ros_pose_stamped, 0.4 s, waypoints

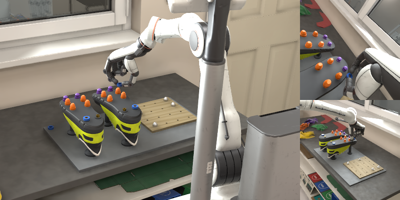R 725 37 170, 4 3 -100, 82 57 5, 6, tips 24 47 154, 25 86 156, 9 63 93, -14 59 83, -31 58 75. Base. Camera -916 758 981, 80 -42 -44, -45 -89 4
pose: {position: {x: 0.7248, y: 0.0372, z: 0.1705}, orientation: {x: 0.464, y: 0.886, z: 0.021, w: 0.012}}
gripper: {position: 0.0060}
thumb: {thumb_x: 0.0245, thumb_y: 0.0473, thumb_z: 0.1536}
index: {index_x: 0.0252, index_y: 0.0860, index_z: 0.1558}
middle: {middle_x: 0.0091, middle_y: 0.0631, middle_z: 0.0928}
ring: {ring_x: -0.0138, ring_y: 0.0595, ring_z: 0.0826}
little: {little_x: -0.0306, little_y: 0.0580, little_z: 0.0751}
base: {forward: 0.0000, left: 0.0000, turn_left: 0.000}

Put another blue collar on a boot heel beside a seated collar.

pose: {position: {x: 0.6303, y: 0.0657, z: 0.1918}, orientation: {x: 0.463, y: 0.886, z: 0.018, w: 0.006}}
gripper: {position: 0.0030}
thumb: {thumb_x: 0.0246, thumb_y: 0.0487, thumb_z: 0.1537}
index: {index_x: 0.0250, index_y: 0.0839, index_z: 0.1549}
middle: {middle_x: 0.0092, middle_y: 0.0624, middle_z: 0.0934}
ring: {ring_x: -0.0139, ring_y: 0.0592, ring_z: 0.0828}
little: {little_x: -0.0300, little_y: 0.0578, little_z: 0.0759}
